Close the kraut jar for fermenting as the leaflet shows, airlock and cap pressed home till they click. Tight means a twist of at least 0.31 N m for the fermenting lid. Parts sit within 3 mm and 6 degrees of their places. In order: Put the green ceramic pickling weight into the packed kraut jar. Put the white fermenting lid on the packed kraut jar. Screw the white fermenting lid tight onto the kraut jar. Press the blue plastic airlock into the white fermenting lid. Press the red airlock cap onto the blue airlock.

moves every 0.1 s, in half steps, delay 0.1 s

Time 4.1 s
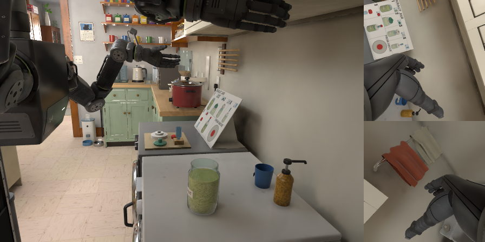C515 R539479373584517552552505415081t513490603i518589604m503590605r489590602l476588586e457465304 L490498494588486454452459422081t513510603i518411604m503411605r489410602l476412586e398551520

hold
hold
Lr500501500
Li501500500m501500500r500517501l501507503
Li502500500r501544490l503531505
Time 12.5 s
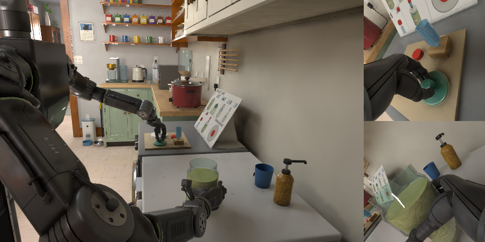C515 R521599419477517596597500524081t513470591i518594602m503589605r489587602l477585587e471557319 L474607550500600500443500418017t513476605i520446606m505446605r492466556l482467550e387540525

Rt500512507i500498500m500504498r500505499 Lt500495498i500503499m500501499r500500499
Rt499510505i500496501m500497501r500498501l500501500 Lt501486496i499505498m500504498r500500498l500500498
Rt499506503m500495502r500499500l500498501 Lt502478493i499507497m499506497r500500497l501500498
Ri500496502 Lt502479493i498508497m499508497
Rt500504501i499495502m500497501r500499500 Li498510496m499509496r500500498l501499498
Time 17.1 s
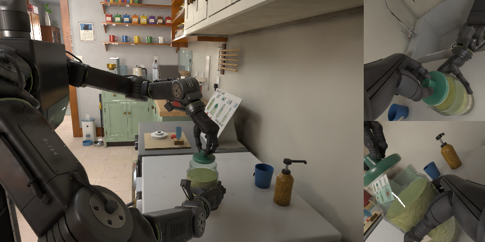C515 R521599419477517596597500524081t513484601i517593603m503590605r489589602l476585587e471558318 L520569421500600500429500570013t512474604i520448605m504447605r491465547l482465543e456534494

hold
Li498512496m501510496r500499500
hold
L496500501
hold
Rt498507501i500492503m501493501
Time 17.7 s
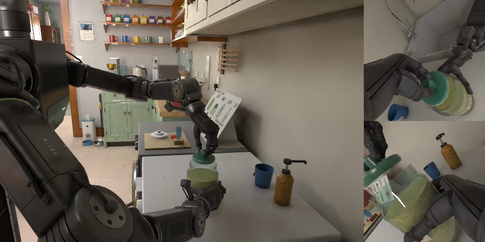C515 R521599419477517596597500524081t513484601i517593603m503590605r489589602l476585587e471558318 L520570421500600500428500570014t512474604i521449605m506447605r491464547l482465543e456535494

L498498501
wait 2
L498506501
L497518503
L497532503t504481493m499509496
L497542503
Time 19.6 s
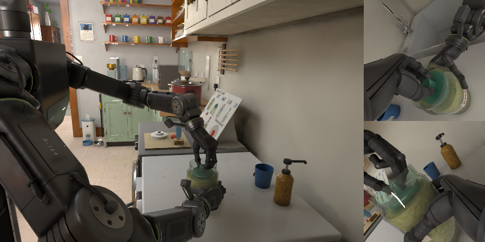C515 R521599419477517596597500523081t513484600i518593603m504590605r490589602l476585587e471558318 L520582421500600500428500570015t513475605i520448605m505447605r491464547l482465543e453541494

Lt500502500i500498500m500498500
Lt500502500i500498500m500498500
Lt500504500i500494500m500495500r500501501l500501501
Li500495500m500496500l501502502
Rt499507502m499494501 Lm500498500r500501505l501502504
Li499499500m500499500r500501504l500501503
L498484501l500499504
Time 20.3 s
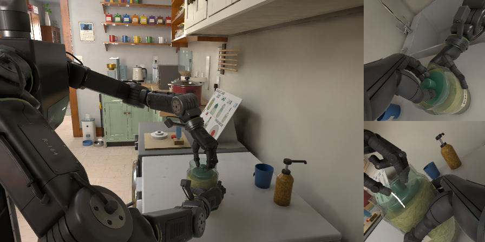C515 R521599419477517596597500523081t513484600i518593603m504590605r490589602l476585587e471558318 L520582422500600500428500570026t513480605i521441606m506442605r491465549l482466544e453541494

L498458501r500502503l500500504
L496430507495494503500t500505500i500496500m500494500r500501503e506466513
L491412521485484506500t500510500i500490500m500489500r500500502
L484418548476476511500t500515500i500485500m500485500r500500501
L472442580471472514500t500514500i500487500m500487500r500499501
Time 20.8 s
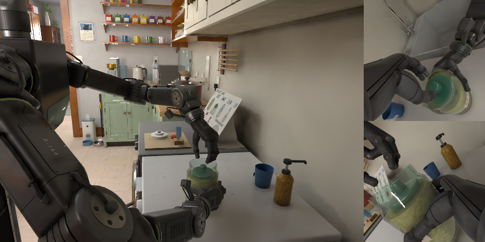C515 R521599419477517596597500523081t513483600i518593603m503590605r490589602l476585587e471558319 L519574422499600497426501568035t513484605i520437606m506437605r492467554l482467550e454537496

L463470609469470515500
L456488630469470515500
L453498639471470514500r500500501
L452502644471470514500
L450506644471470514500e386488570
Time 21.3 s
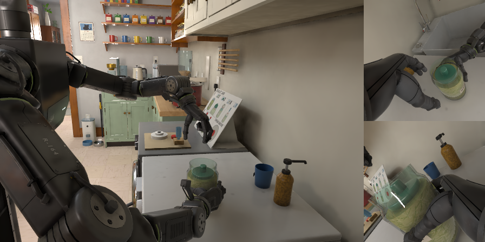C515 R521599419477517596597500523081t513483600i518593603m503590605r490589602l476585587e471558318 L513566442493597476414506551061t513498605i520424606m506424605r492466555l482467550e439536511

L450506646471470514500
L450506646475470513500
L452506644476470513500
L451508642480470512500
L451510640484470510500
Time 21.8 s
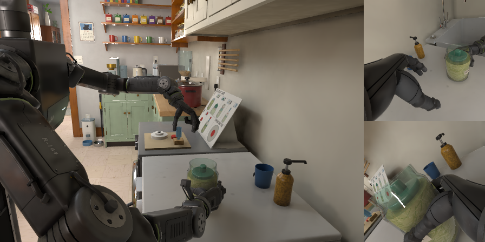C515 R521599419477517596597500523081t513483600i518593603m503590605r490589602l476585587e471558318 L503567474491589454404505528062t513498605i520424606m506424605r492466556l482467550e412532525

L451510640490470509500
L450512638494470510500
L450514638498470509500
L450516638503470510500
L450516636506470509500
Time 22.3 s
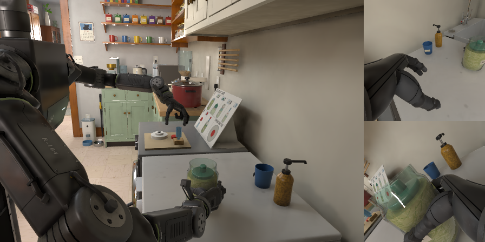C515 R521599419477517596597500523081t513483600i518593603m503590605r489589602l476585587e471558318 L495570499496585447400501509062t513498605i520424606m506424605r492466556l482467550e399527528

L450516636513470509500
L451518633517470508500
L451520633521470509500
L451522633525470508500
Ri499492503m501493501 L451524631529470509500
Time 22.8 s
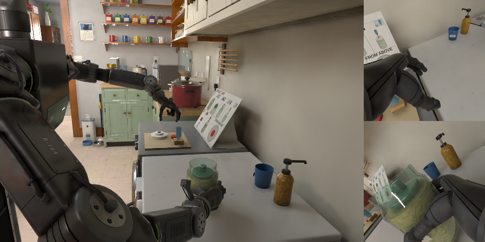C515 R521599419477517596597500523081t513483600i518593603m503590605r489589602l476585587e471558319 L486574527501589454401495488062t513498605i520424606m506424605r492466556l482467550e390520529

L451526631532470510500
L451526631534470510500
L453526631534470510500
L454526628533470508500
L456530622533470508500
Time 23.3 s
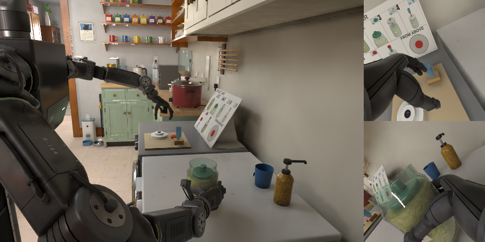C515 R521599419477517596597500523081t513483600i518593602m504590605r489589602l476585587e471558319 L476579555504596473406494467062t513498605i520424606m506424605r492466556l482467550e387517529

L459536610533470508500
L468550587531472508500
L478568556527476509500
L489566528522482506500
L496548509
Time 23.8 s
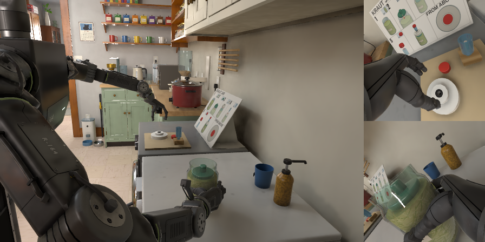C515 R521599419477518596597500523081t513483600i518593602m504590605r489589602l476585587e471558318 L469588577501600494415498448062t513498605i520424606m506424605r492466556l482467550e389520529

hold
hold
L499500496
hold
hold
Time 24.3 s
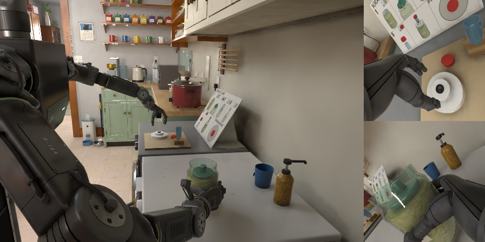C515 R521599419477517596597500523081t513483600i518593602m504590605r489589602l476585587e471558319 L469594578500600500417500444062t513498605i520424606m506424605r492466556l482467550e390523529

hold
hold
hold
L499498496500498500500
hold
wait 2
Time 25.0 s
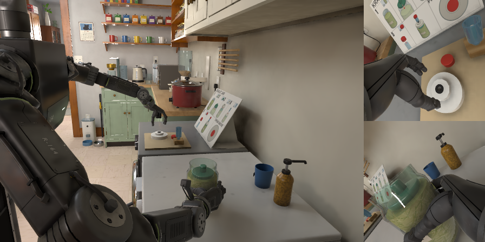C515 R521599419477517596597500523081t513483600i518593602m504590605r489589602l476585587e471558319 L469594578500600500418500443062t513498605i520424606m506424605r492466556l482467550e390523529

L497496497
hold
L497502497
L499528498e516512500
L499556498
L502568499
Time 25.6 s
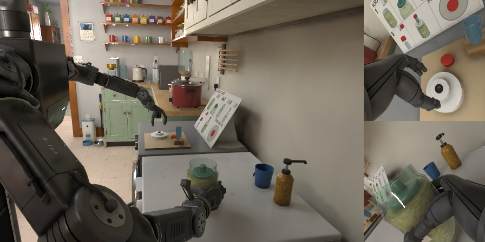C515 R521599419477517596597500523081t513483600i518593602m504590605r489589602l476585587e471558319 L469596578500600500418500443062t513498605i520424606m506424605r492466556l482467550e391524529

L499564498
L498544499
hold
hold
Lt500498500i500501500m500503500
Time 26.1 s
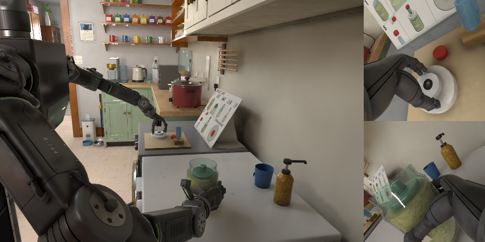C515 R521599419477517596597500523081t513483600i518593602m504590605r489589602l476585587e471558319 L469606578500600500418500443062t513498605i520424606m506424605r492466556l482467550e394529528

Lt500493500i500507500m500509500
Lt500489500i500511500m500512500
Lt500489500i500510500m500512500
Lt500490500i500511500m500512500
Rm499494501 Lt499500500i500501500m499500500
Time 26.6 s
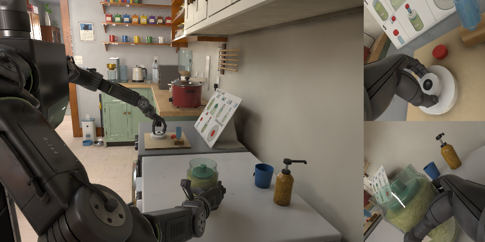C515 R521599419477517596597500523081t513483600i518593602m504590605r489589602l476585587e471558319 L469606578500600500418500443044t513490605i520433606m506434605r492466556l482467550e394529528

Lt500491499i500503499m499502499r500500499l501500499
Lt501482497i499506498m499505497r500500497l500500498
Lt502477496i499509498m500509497l501500498
Lt502480496i499510498m500510497l501500498
Lt502478496i499513498m500512497r500500498l501500498
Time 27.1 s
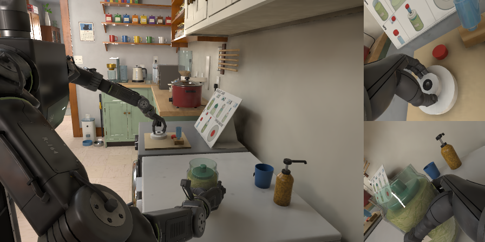C515 R521599419477517596597500523081t513483600i517593602m503590605r489589602l476585587e471558319 L469606578500600500418500443041t513488605i520434605m505435605r492466553l483467548e394529528

Lr500500498
Lr500500498l500500498
hold
Li499512498r500500498l500500498
L499484498
L499458498
L500426492t501478495r500499498l500499499
L502402483500502500500
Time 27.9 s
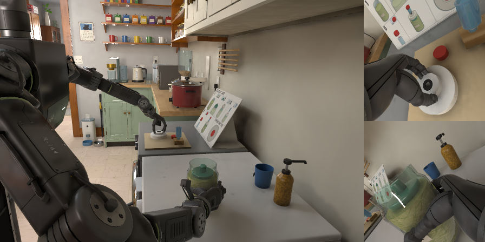C515 R521599419477517596597500523081t513483600i517593602m503590605r489589602l476585587e471558319 L469605578500600500418500443041t513489605i520435605m505436605r492467549l482467544e394528528

L510398460
L520410428500504500500
L531430400500504500500
L538446380500504500500
L541454369
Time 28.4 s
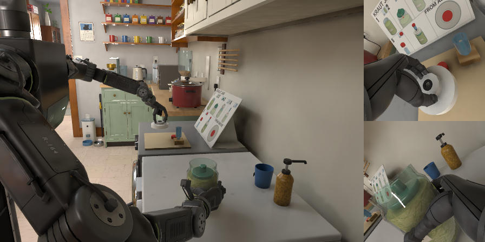C515 R521599419477517596597500523081t513483600i517593602m503590605r489589602l476585587e471558319 L472587569500600500417500444041t513489604i520435605m505436605r492466548l482466544e387518529

L542456364499504498500t501478496r500499499l500499499
L543458362
L543458362498504501500
L543460362498504501500
L543462362498504501500i499511498r499499500
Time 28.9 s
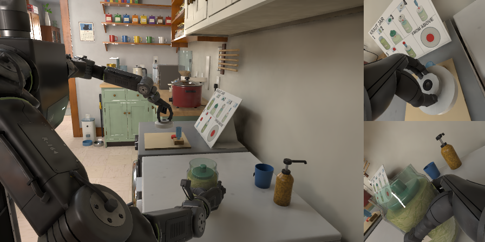C515 R521599419477517596597500523081t513483600i517593602m503590605r489589602l476585587e471558319 L481579543500600501416500446041t513489604i520435605m505436605r492465547l482465543e387516530

L543464362
L543466362500504500500
L543466362500504500500e580548491
L543468362500504500500e591548486
L543470362498504499500e599530484
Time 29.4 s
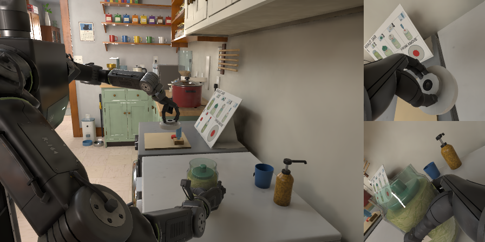C515 R521599419477517596597500523081t513483600i517593602m503590605r489589602l476585587e471558319 L490571513500600500414500448041t513489604i520435605m505436605r491464547l482465543e401526528

L545474359498504499500e610488485
L543476360500504500500e623440481
L543476362500504500500e630412473
L542478364500504500500e632400460
L541480367500504500500e629404442
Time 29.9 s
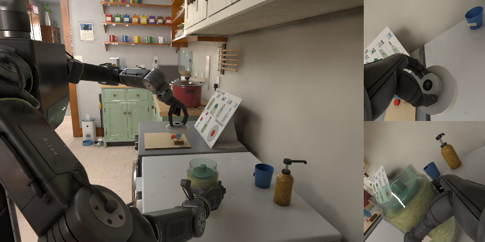C515 R521599419477517596597500523081t513483600i517593602m503590605r489589602l476585587e471558318 L499567487500600500413500451041t513489604i520435605m505436605r491464547l482465543e420522525

L541484367e629414426
L542486364500504500500e625422410
Rt498508502i500492503m501493501 L543488362500504500500e617424398
L543488362500504500500e607422384
L543488362500504500500e597420370
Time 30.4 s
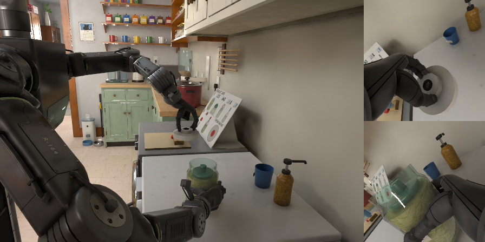C515 R521599419477517596597500523081t513483600i518593602m503590605r489589602l476585587e471558319 L509564457500600500412500453041t513489604i520435605m505436605r491464547l482465543e449501506

L541490362500504500500e584420359
L540492365e570428353
L540496371499504498500e558456362
L533512392499504498500e546492388
L524536419499504498500t503477495
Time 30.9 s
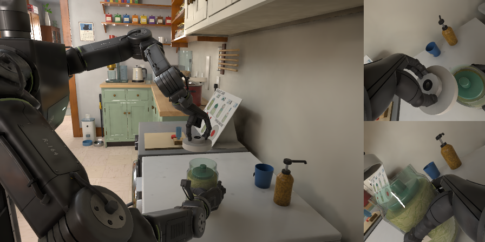C515 R521599419477517596597500523081t513484600i518593602m504590605r490589602l476585587e471558318 L516563432499600500411499455041t512489604i520435605m505436605r491464547l482465543e462489483

L514546451
hold
L500516492
Lt501478496
hold
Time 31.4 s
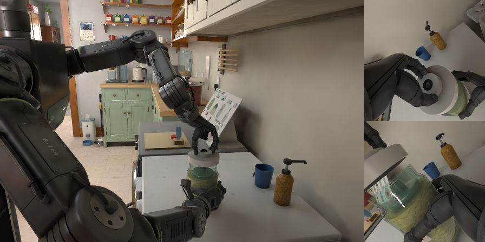C515 R521599419477517596597500523081t513484600i518593602m504590605r490589602l476585587e471558318 L520569421500600500410500456041t514489604i520435605m505436605r491464547l482465543e467493472

hold
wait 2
L497500503
L497500505
hold
hold
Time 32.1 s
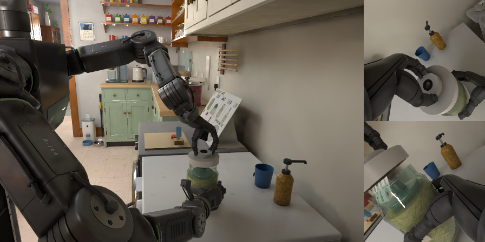C515 R521599419477517596597500523081t513484600i518593602m504590605r490589602l476585587e471558318 L520570421500600500410500456041t513489604i520435605m505436605r491464547l482465543e467493473

hold
L496498501
hold
L496500501
L497508503
L497516503
L497522503
L497522503
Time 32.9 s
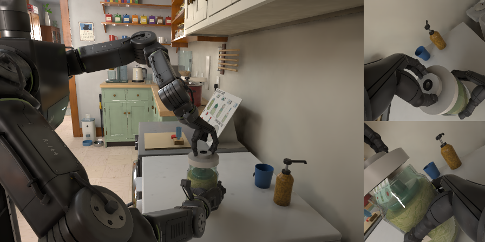C515 R521599419477517596597500523081t513484600i518593602m504590605r490589602l476585587e471558318 L520571422500600500410500456041t513489604i520435605m505436605r491464547l482465543e467494473

L496516501
Lt500477495
hold
Rt499508502m500493501
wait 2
L496500501t501468491i498517497m500516495
L496500499500506500500t502462488i498520496m500519494
L496500499500532500500t502461487i498521495m499520493
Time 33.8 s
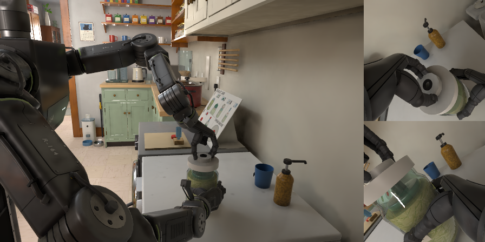C515 R521599419477517596597500523081t513484600i518593602m504590605r490589602l476585587e471558319 L520573422500600500410500456041t513489604i520435605m505436605r491464547l482465543e467496473

L496500499500562500500e485510552
L496500499500586500500t503461486
L496500501500596500500
L496500501500600500500
L496500501500602500500
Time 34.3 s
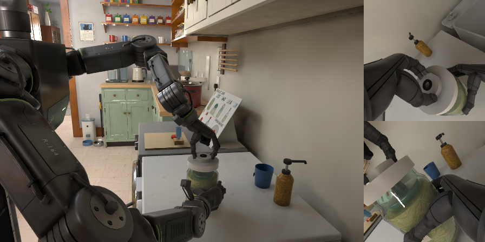C515 R521599419477517596597500523081t513484600i518593602m504590605r490589602l476585587e471558318 L520573421500600500400500494040t513488604i519435605m505436605r491464547l482465543e465497481

L496502501498602501500e481492536
L496502501498602501500
L496500501498602499500e490512523
L498500501498600499500
L498500501498600499500
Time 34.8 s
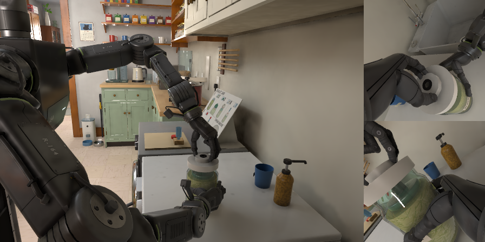C515 R521599419477517596597500523081t513484600i518593603m504590605r490589602l476585587e471558319 L520574421499600501424498565040t513488604i519435605m505436605r491464547l482465543e461498490

L498500501498602499500
L498500501496604499500
L498500501496604501500
L496500501496602501500t500461486
L496500501498602501500e533544429
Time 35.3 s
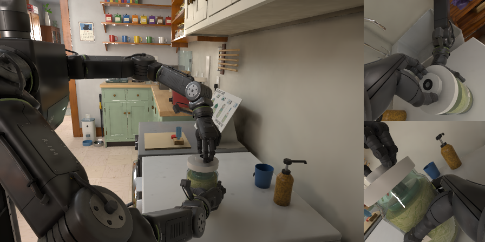C515 R521599419477517596597500523081t513484600i518593602m504590605r490589602l476585587e471558318 L520574421500600501477499597040t515488604i519435605m505436605r491464547l482465543e462513491

L496500501498602501500
L496500501498598501500e539506400
L498500501498572501500
hold
hold
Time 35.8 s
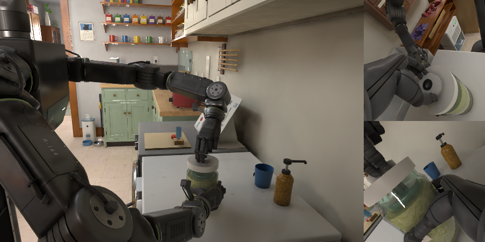C515 R521599419477517596597500523081t513484600i518593602m504590605r490589602l476585587e471558318 L519574421500600500542500591040t514488604i519435605m505436605r491464547l482465543e468519476

hold
Lt499461486m500520493
hold
L498498501t499479496i500511498m500511497
L498496501t501500500i499500500m499500500e502492493
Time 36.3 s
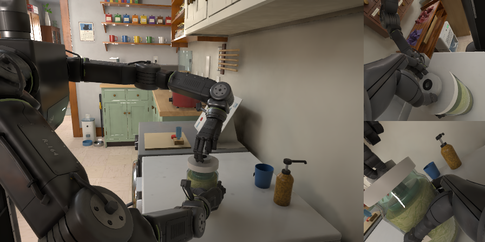C515 R521599419477517596597500524081t513484600i518593602m504590605r489589602l476585587e471558318 L520574421500600500548500588040t513488604i519435605m505436605r491464547l482465543e469518474

Lt501501500i500499500m499499500e502488493
Lt501501500i499498500
Lt500501500i500498500m500499500
Lt500502500i500498500m500498500
L496498501500478500500t500508500i500492500m500491500r500500501l500502502
